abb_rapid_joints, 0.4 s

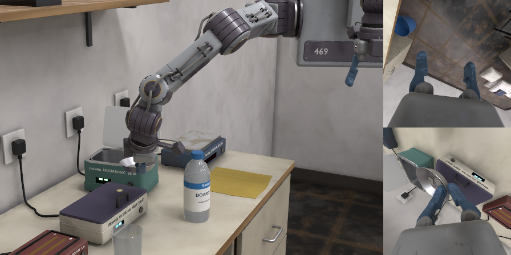R joints 92 23 -44 68 -28 -48 60, 244 -543 177, -54 -14 -83, 81 17 -56, 2. L joints 144 -5 61 102 43 -46 23, 311 -24 414, 0 0 -100, 0 100 0, 72. Torso joints 673. Base. Camera 1510 -378 660, -96 -3 -29, -3 100 1
T_ROB_R: MoveAbsJ [92.2,22.5,-44.2,68.5,-28.2,-48.2,60.2], vmax, fine, tool0;
T_ROB_R: g_MoveTo 2.5;
T_ROB_L: MoveAbsJ [143.7,-5.5,61.1,101.6,43.4,-45.6,22.6], vmax, fine, tool0;
T_ROB_L: g_MoveTo 72.0;
Set_torso [673.1];
Set_base [0.0,0.0,0.0];

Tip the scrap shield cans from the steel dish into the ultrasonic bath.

T_ROB_R: MoveAbsJ [93.8,44.6,-42.7,57.2,-26.6,-54.4,62.3], vmax, fine, tool0;
T_ROB_R: g_MoveTo 0.0;
T_ROB_L: MoveAbsJ [143.7,-5.6,61.1,101.5,43.4,-45.7,22.6], vmax, fine, tool0;
Set_base [-0.3,-0.1,0.0];
